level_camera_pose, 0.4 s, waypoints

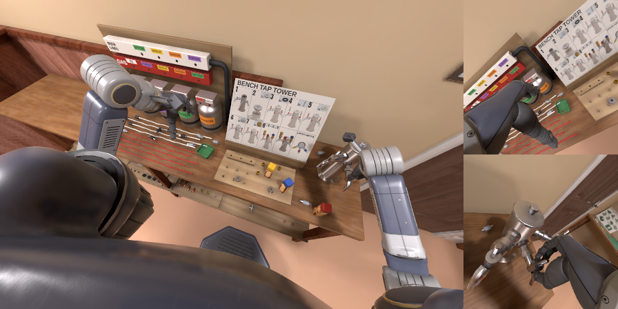R 459 532 239, 0 100 1, 94 0 34, 21, tips 13 28 124, 23 65 125, 5 62 125, -10 43 56, -22 42 51. L -161 373 359, 0 100 0, -33 0 -94, 96, tips 15 12 123, 21 -106 124, 4 -106 125, -13 -107 122, -28 -104 102. Base. Camera 1504, 0 85 53, 100 0 0
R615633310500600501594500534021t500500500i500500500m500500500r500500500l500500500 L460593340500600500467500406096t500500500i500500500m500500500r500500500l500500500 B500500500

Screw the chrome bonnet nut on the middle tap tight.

R615633310500600500598500519006t512527490i498488496m500492496l501499500
